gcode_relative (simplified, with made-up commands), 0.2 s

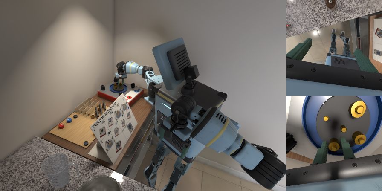R -89 -829 987, 0 -1 -100, 91 -42 0, 34. L 326 166 1287, 0 0 -100, 0 -100 0, 110. Base. Camera 762 402 1825, -59 -60 -54, -76 65 10

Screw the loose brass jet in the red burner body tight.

T1 G91 G1 X-0.7 Y0.1 Z-0.2 A0.1 B-0.1 C0.3 S33.8
